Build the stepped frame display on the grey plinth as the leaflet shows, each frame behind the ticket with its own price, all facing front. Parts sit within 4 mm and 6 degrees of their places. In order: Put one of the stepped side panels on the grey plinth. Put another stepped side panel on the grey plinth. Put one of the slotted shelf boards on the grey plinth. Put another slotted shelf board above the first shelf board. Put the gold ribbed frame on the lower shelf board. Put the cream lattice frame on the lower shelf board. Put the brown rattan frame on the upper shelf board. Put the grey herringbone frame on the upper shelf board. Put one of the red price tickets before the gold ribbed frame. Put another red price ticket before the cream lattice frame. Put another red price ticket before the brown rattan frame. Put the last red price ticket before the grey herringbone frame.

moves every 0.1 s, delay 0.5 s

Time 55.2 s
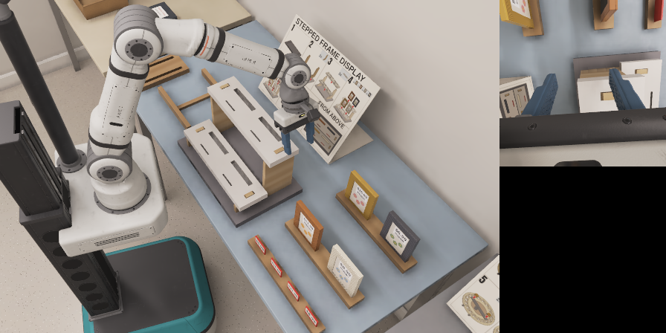C553 R537757453514596477415500447062e447663455

R511508494
hold
R500500500
hold
R502500500500500500495
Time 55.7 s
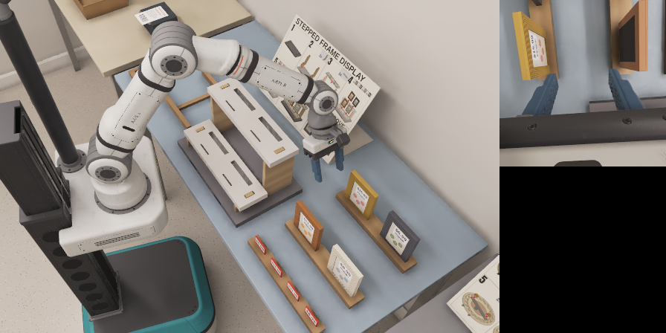C553 R556769440519593469415500447062e462671453

R512501503
R523503506500500500490
R532506508
R535509509500500499493
R533514509
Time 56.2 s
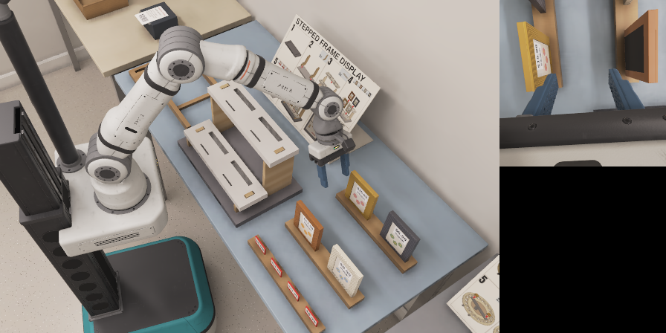C553 R558770439520593468415500447060e463672453

R529519508499499499493
R519523505
R509524502500500500494
R502521500
R500517500
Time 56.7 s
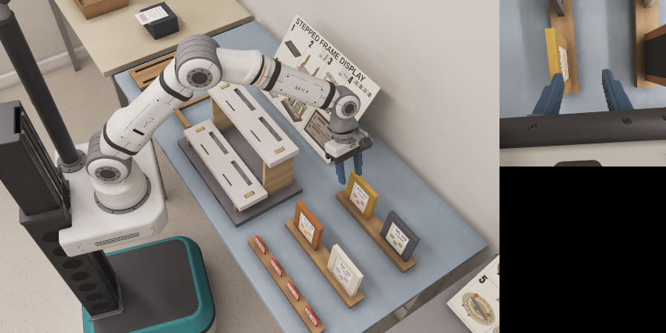C553 R572773443520593468415500447043e476683455

R500509500
hold
hold
R499500500500500500470
hold
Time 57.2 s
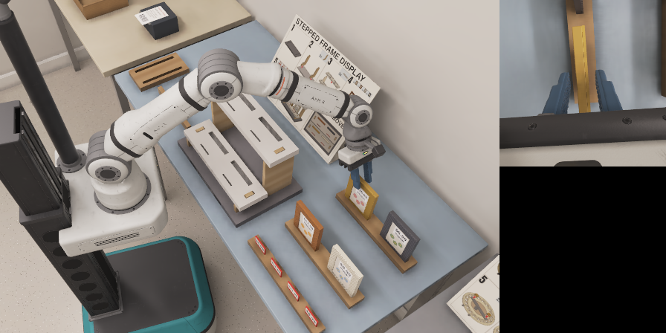C553 R579785445520593468415500447030e483691457

hold
hold
hold
hold
R500498500
R500487500
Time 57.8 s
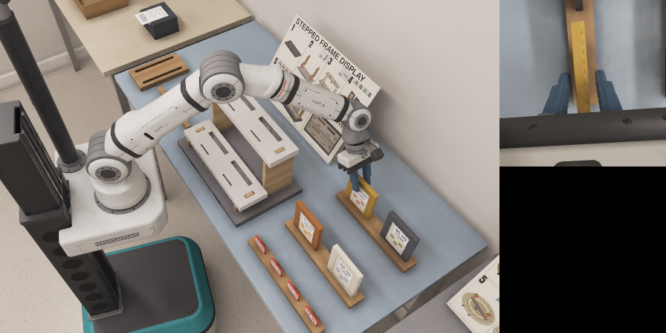C553 R579786445520593468415500447023e483691457

R498472499
R491460496
R483455492501500499500
R474456488
R468461486
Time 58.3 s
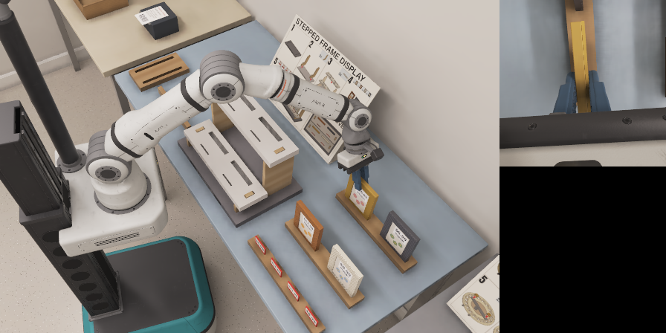C553 R579785445520593468415500447014e483690457

R463467484501500500500
R460471482
R458473481501500500500
R457476482
R456479483501500500500
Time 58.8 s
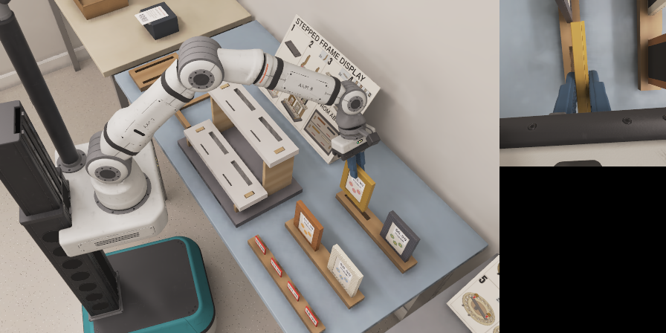C553 R568763440521593469415501447014e469676453

R454480485
R451483490501501500500
R450486495501501500500
R449491502501500500500
R449495509501500500500
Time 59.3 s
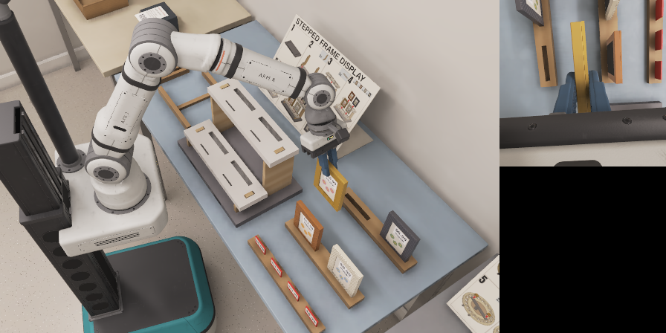C553 R546749430522593471415503447014e445662449

R451499516501500500500
R453503521501500500500
R456508526
R459511531501500501500
R462513534
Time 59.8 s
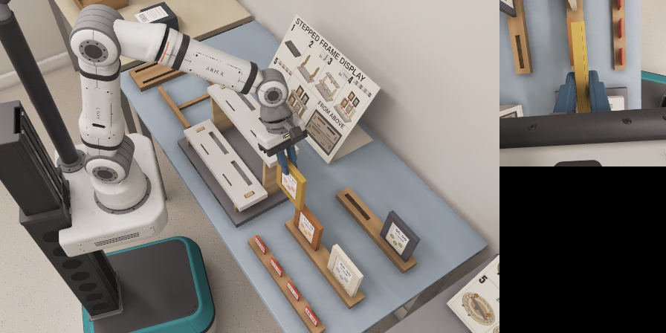C553 R519743429522594473415505447014e418655449

R464514535501500500500
R466515537
R467515539502500500500
R470515541
R472515543
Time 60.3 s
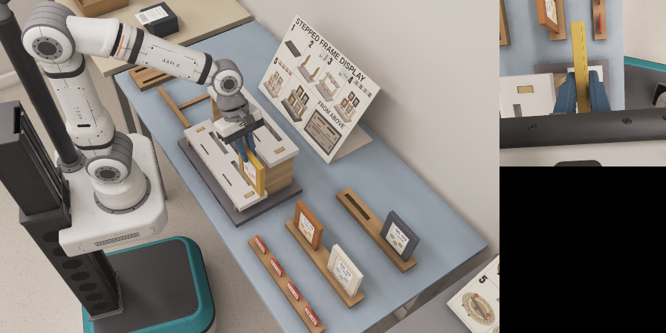C553 R493748446522594474415506447014e397654448

R475515545501500500500
R478516546502500500500
R482516547
R486515547502500500500
R491512540
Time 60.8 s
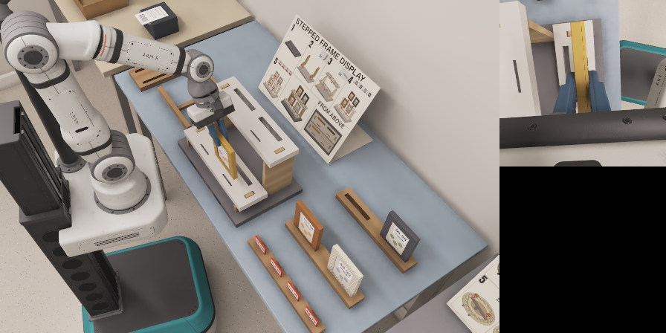C553 R478755465523594475415507447014e391655442

R495508530
R498504517
hold
hold
hold
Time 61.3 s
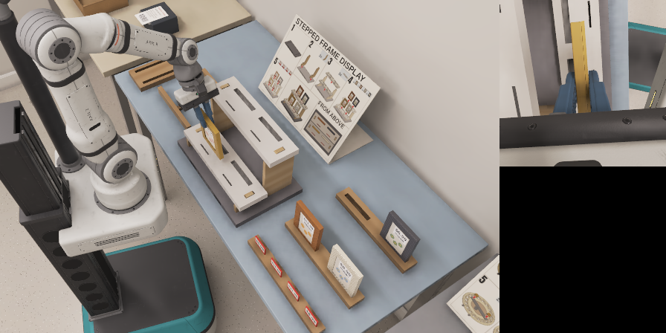C553 R469763488524594477415509447014e402654446

R510504506
R518508511
R514508509
R504505503
R499503500
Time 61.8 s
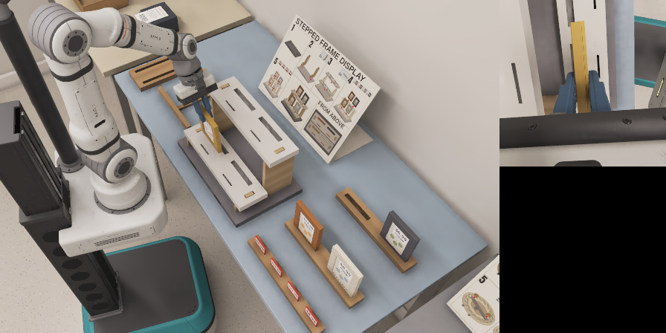C553 R468765493524595478415509448014e405654449

R499504500501500500500
R499503500
R497501498
R497501497
R499501498499500501500
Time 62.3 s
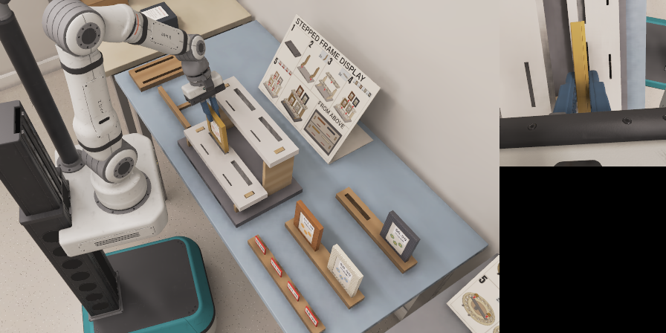C553 R473769496524595478415509448014e411654455

R502501499498500502500
R504502500497500503500
R504503502496500503500
R503503504495500502500
R502502504
